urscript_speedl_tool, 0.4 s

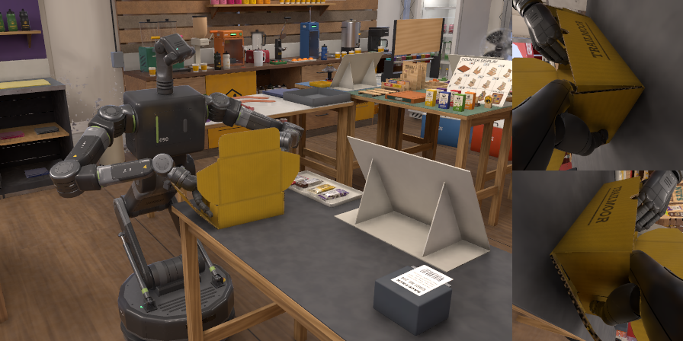R -147 612 1374, 35 70 -62, 89 -4 46, 0, tips 9 37 124, 17 49 125, 4 50 124, -12 53 120, -29 50 110. L 46 606 1487, 31 74 -60, 89 0 46, 15, tips 14 -36 124, 21 -67 124, 4 -65 125, -12 -63 121, -28 -65 109. Base. Camera 643, -1 32 95, 100 2 0

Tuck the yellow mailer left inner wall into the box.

speedl(in_tool([-0.001, 0.000, -0.001, 0.00, 0.00, 0.00]), a=5) # right
rq_move(255) # right
set_thumb([0.000, 0.000, 0.000]) # right
set_index([0.000, 0.000, 0.000]) # right
set_middle([0.000, 0.000, 0.000]) # right
set_ring([0.000, 0.000, 0.000]) # right
set_little([0.000, 0.000, 0.000]) # right
speedl(in_tool([-0.001, 0.001, -0.001, -0.01, 0.00, 0.00]), a=5) # left
rq_move(161) # left
set_thumb([0.003, 0.037, 0.001]) # left
set_index([0.000, -0.019, 0.002]) # left
set_middle([0.000, -0.019, 0.001]) # left
set_ring([0.000, -0.013, 0.000]) # left
set_little([0.000, -0.013, 0.000]) # left
set_base([0.000, 0.000, 0.000])
